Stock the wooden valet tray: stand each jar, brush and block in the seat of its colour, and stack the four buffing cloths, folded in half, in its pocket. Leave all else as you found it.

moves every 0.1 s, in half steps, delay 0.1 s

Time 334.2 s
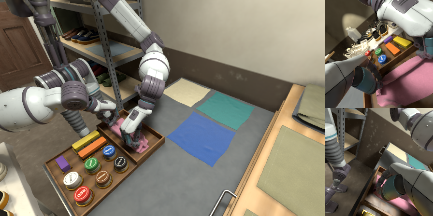C540 R427638391491599495566510574000t523566648i530581653m506565652e310584341 L464638363503600497567500574000t524444652i530424653m506439655e482577494

R495514496493500497500 L497514495503500505500
L499506498
L498502501501500502500
R500500500
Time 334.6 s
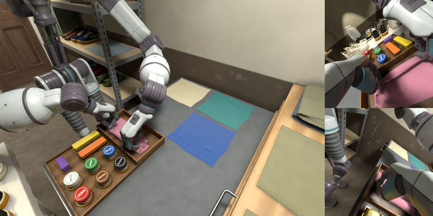C540 R426640390492599491567512574000t523566648i530581653m506565652e308584342 L463640362500600499567500574000t524444652i530424653m506439655e481578490

hold
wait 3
R501494502 L501496502
R502488503503500500500 L502488503499500498500
R506476505507500500500 L506476505495500496500
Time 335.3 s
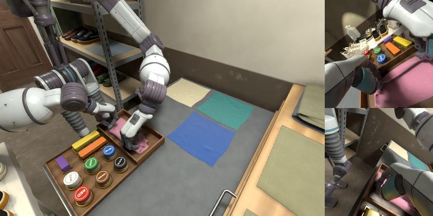C540 R426640390492599491567512574000t523566648i530581653m506565652e308584342 L463640362500600500567500574000t524444652i530424653m506439655e481578490

R509466506510500500500 L507464510494500495500
R512454511512502499500 L510456515493500493500
R515448514513502501500 L513448518494500492500
R516448516512500504500 L515448519494500492500
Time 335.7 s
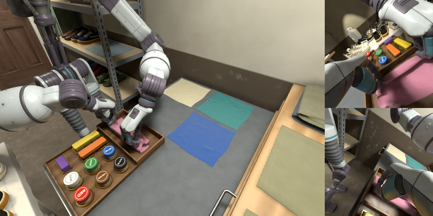C540 R428634391492600497567507574000t523566648i530581653m506565652e309584340 L464634364503600496567501574000t524444652i530424653m506439655e483576494

R519448516511500505500 L515446519491500491500
R519448516511500505500 L517450520491500491500
R520448518511500505500e534514503 L518448522491500491500
R520450518511500505500e538516505 L518448522493500493500
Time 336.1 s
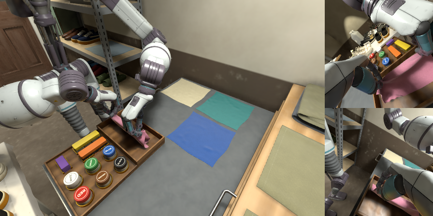C540 R431623395490599505567503574000t523566648i530581653m506565652e315585339 L468623368510599491567500574000t524444652i530424653m506439655e486573501

R522450521509502506500 L518448522493500493500
R523454523508502504500 L521454527495500493500
R526454526505500504500 L524454527495500493500
R527458528505500504500 L528458529497500495500
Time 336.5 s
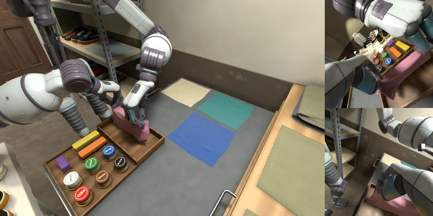C540 R435613399487599511567500574000t523566648i530581653m506565652e323588340 L471613372515598486567500574000t524444652i530424653m506439655e489569508

R530462533503500505500 L527464532495500496500
R535472536 L534472538498500497500
R537480540501500502500e558522528 L534480542498500497500
R539490541e553522534 L539488541
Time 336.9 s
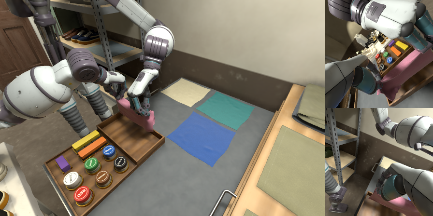C540 R441605406485598513567500574000t523566648i530581653m506565652e335592342 L477606379518597483567500574000t524444652i530424653m506439655e491564516

R538496544 L540498543
R539504541 L540504543
R537510540 L539510541
R532524536 L535522536
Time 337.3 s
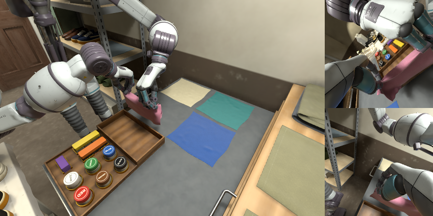C540 R449604414484598514567500574000t523566648i530581653m506565652e346596349 L485604387519597482567500574000t524444652i530424653m506439655e492559525

R526536531 L529536531
R518548522 L520546522
R513552515 L513552515
R514552517499500496500 L514554517503500500500
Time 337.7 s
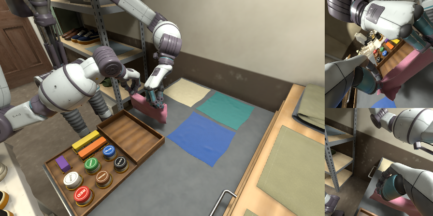C540 R454611421484598514567501574000t523566648i530581653m506565652e350598353 L491611393519597482567501574000t524444652i530424653m506439655e490558531

R520548522497500495500e498510526 L519550521504500502500
R525542529497500495500e507512531 L526544526505500504500
R527540532497500495500 L529540531503500505500
R528538534495500493500 L532538531505500507500
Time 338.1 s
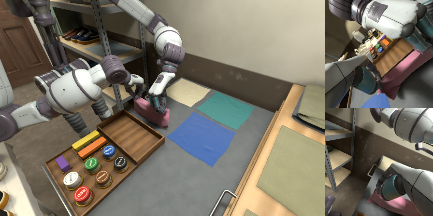C540 R458621425486598512567500574000t523566648i530581653m506565652e350599358 L494621397517597485567500574000t524444652i530424653m506439655e489559532

R528534534495500493500 L532536531506500505500
R527530532497500495500 L528532527506500505500
R524528527497500495500 L524528524505500504500
R517518520 L518520519
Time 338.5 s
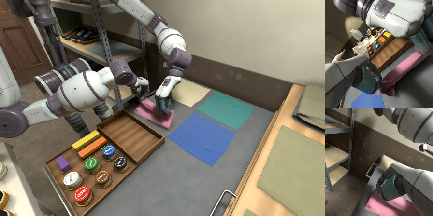C540 R464628431489599509567500574000t523566648i530581653m506565652e354601363 L500628404513598488567500574000t524444652i530424653m506439655e488558534

R509512513 L511512512501500502500
L503504505
hold
L500500500
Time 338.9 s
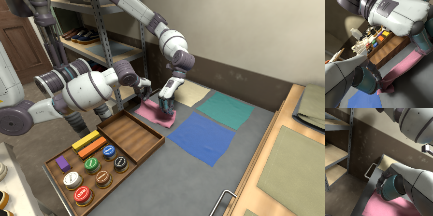C540 R467631434491599508567500574000t523566648i530581653m506565652e355602365 L503631406511599489567501574000t524444652i530424653m506439655e488558535

hold
hold
R501502502499500498500 L500502503501500502500
R502504503 L500504507
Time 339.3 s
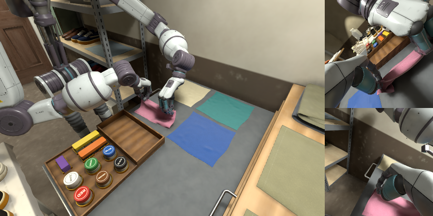C540 R467631434491599509567500574000t523566648i530581653m506565652e355602365 L503631406511599489567500574000t524444652i530424653m506439655e488558535

R505508507499500498500 L499506516504500502500
R509510509498502497500 L499508523505500504500
R509514513495500496500 L497512531507500507500
R510518515494500495500 L498516536506500508500
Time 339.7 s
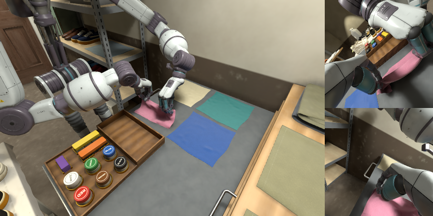C540 R468632435493599507568500574000t523566648i530581653m506565652e355602366 L502632410509599492567500574000t524444652i530424653m506439655e488557536

R511520516495500493500 L495518535506500508500
R511522516495500493500 L494520533507500507500
R510522515495500493500 L492520530507500507500
R509524513494500495500 L492522530506500505500
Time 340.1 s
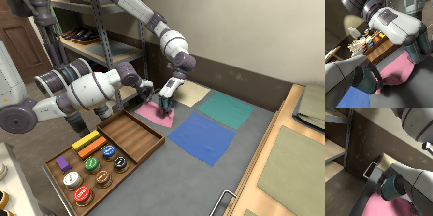C540 R470637439496600503567500574000t523566648i530581653m506565652e356603369 L501636417504600496567500574000t524444652i530424653m506439655e487557539

R508520511497500495500 L492520527506500505500
R506516508497500495500 L494518523
R503510505 L496512515502500503500
R502506503 L495510511
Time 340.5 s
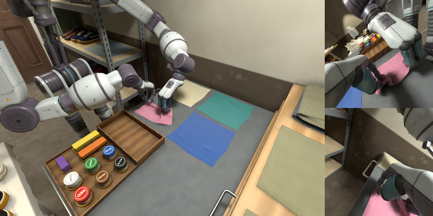C540 R472640440499600500567500574000t523566648i530581653m506565652e356603371 L500640422501600499567500574000t524444652i530424653m506439655e486556540

R501502502499500498500 L498504504501500502500
hold
R500500500
hold
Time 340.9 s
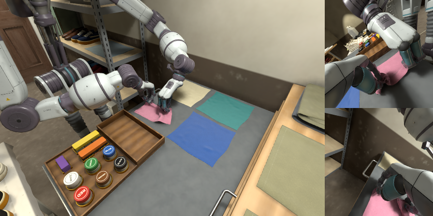C540 R472641441500600500567500574000t523566648i530581653m506565652e356603371 L499640423500600500567500574000t524444652i530424653m506439655e485557541

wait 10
L500498497
L501494494499500498500
L504486488498500497500
L507480483498500497500
L510474476495500496500
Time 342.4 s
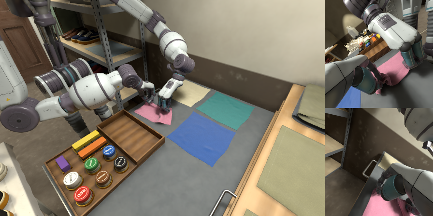C540 R472641441500600500567500574000t523566648i530581653m506565652e356603371 L500639422501600499567500574000t524444652i530424653m506439655e486556541

L511472473494500495500
L509472471494500495500
L509472471495500493500
L510474469495500493500
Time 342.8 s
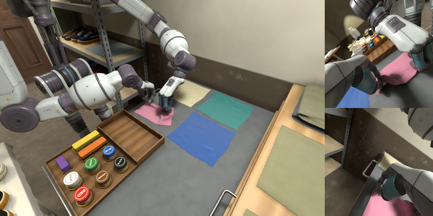C540 R472641441500600500567500574000t523566648i530581653m506565652e356603371 L502634417504600496567500574000t524444652i530424653m506439655e487556539

L510476469494500495500
L512490475495500496500e508498487
L517504486
L519520499501500502500
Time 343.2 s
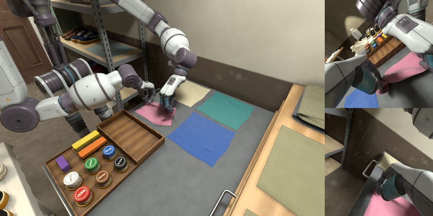C540 R472641441500600500567500574000t523566648i530581653m506565652e356603371 L504630411508599492567500574000t524444652i530424653m506439655e489556536

L516534509505500507500
L514538512507500507500
L514538512507500507500
L511534509507500507500
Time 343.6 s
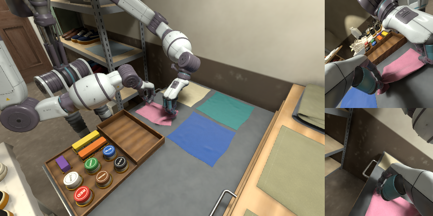C540 R472641441500600500567500574000t523566648i530581653m506565652e356603371 L507635412505600495567501574000t524444652i530424653m506439655e489557533

L509532509506500505500
L506522505505500504500
L505514504
hold
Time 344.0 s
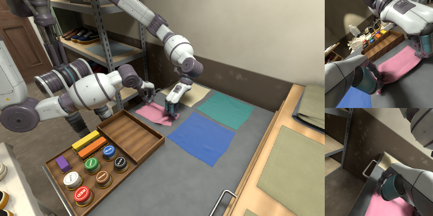C540 R472641441500600500567500574000t523566648i530581653m506565652e356603371 L509641414501600499567500574000t524444652i530424653m506439655e489559530

L500502500
hold
hold
L500500500501500502500
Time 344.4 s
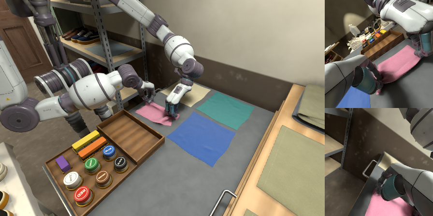C540 R472641441500600500567500574000t523566648i530581653m506565652e356603371 L509642414500600499567500574000t524444652i530424653m506439655e489560530

hold
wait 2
Lt500485493i499507498m501506496
Lt498503499i499499500m500492499
L500498500t497523502i500489501m500478500
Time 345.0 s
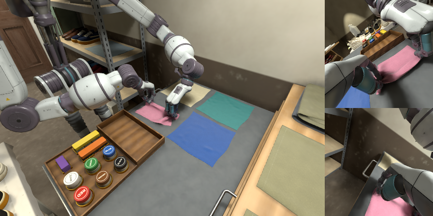C540 R472641441500600500567500574000t523566648i530581653m506565652e356603371 L509642414500600500567500574000t524444651i530424653m506439655e489560529

L500494500t498525502i500486501m500471502
L500488500t498528502m500479500
L500482500t499515501m500490500
L499474496t499507500
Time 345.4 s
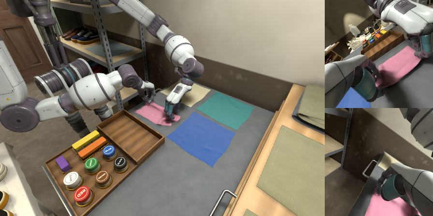C540 R472641441500600500567500574000t523566648i530581653m506565652e356603371 L509641414500600500567500574036t522467653i530411654m506412655e489559530

L499470491
L495472479
L492478467
L485486454
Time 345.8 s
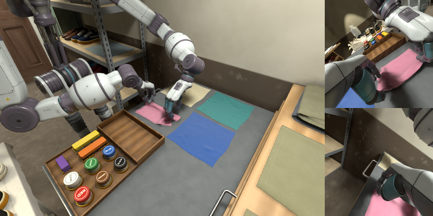C540 R472641441500600500567500574000t523566648i530581653m506565652e356603371 L509636412500600500567500574045t521474653i530409654m506409655e490558530

L483494451
L483504458
L487510468
L493510483
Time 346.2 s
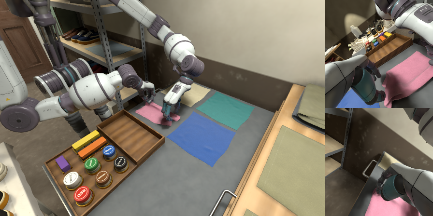C540 R472641441500600500567500574000t523566648i530581653m506565652e356603371 L506634403500600500567500574045t521474653i530409654m506409655e491560523

L497504492
hold
hold
hold
L502504503
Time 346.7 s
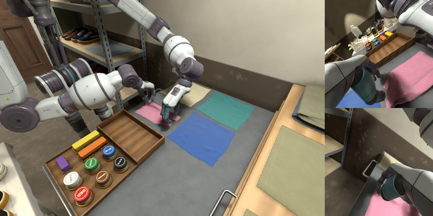C540 R472641441500600500567500574000t523566648i530581653m506565652e356603371 L505635401500600500567500574045t521474653i530409654m506409655e491561521

L509508509
L513514515
L514518517
L512522514
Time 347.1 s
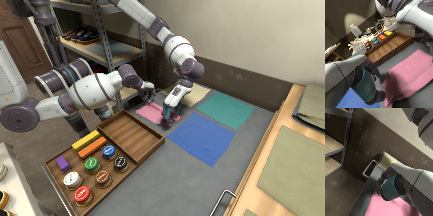C540 R472641441500600500567500574000t523566648i530581653m506565652e356603371 L507637403500600500567500574045t521474653i530409654m506409655e491561522

L510526508
L505528504
L501528502
L500524500
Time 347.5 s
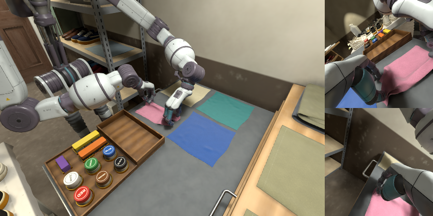C540 R472641441500600500567500574000t523566648i530581653m506565652e356603371 L508642404499600500567500574045t521474653i530409654m506409655e490563521

L500514500
L500508500
hold
L500506500
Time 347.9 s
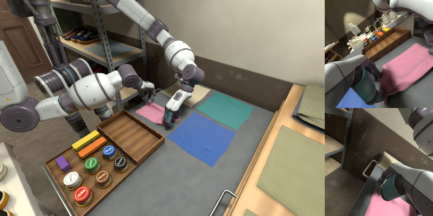C540 R472641441500600500567500574000t523566648i530581653m506565652e356603371 L508645404500600500567500574045t521474653i530409654m506409655e489564521

L500506500
Lt501501500
L498504501
hold
hold
Lt501501501
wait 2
Lt501497500i500502501m500504500
Lt501494500i500504501m500506500
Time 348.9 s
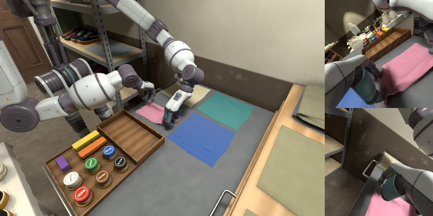C540 R472641441500600500567500574000t523566648i530581653m506565652e356603371 L508645404500600500567500574045t521474653i530409654m506409655e489564520

Li500504500
L500504500i500506500m500506500
Lt500499500i500506500m500506500
Li500505500m500506500
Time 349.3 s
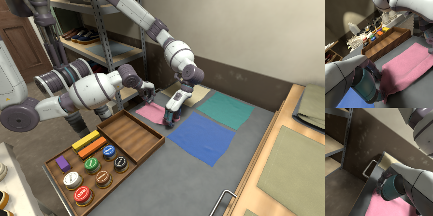C540 R472641441500600500567500574000t523566648i530581653m506565652e356603371 L508645404500600500567500574037t521472654i530414655m506416655e489564521

L499502498i500506500m500506500
Li500506500m500506500
L500504500i500506500m500506500
Li500507499m500506499
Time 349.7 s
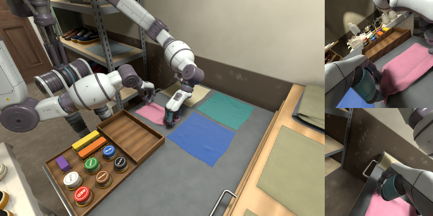C540 R472641441500600500567500574000t523566648i530581653m506565652e356603371 L508645404500600500567500574030t521473654i530421655m506424655e489564520

Li500507499m500506499
Li500506500m500506500
Li500504500
Li500505500m500505500
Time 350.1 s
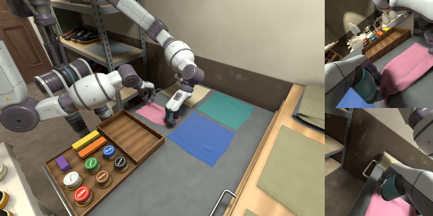C540 R472641441500600500567500574000t523566648i530581653m506565652e356603371 L508645404500600500567500574022t521472654i530429654m506431654e489564521

Li500505500m500506500
Li500505500
Li500506500m500504500
Lt500493499i500503499m500501499
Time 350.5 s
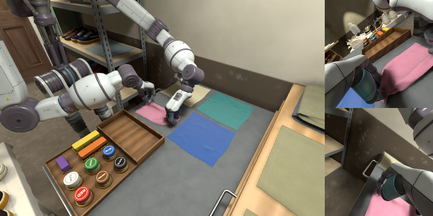C540 R472641441500600500567500574000t523566648i530581653m506565652e356603371 L508645404500600500567500574016t521472654i530434655m506437655e489564521

Lt501486498i500505498m500503499
Lt502479496i500508497m500504498
L497504500t502478495i500509496m501506497
Lt502483496i499508497
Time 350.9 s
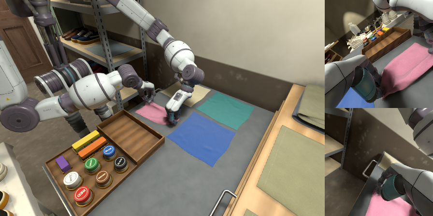C540 R472641441500600500567500574000t523566648i530581653m506565652e356603371 L508645404500600500567500574002t521462652i530441653m506441654e489564521

L499504498i499509497
Lm500501500
Lt502485496i500511496
Lt502484495
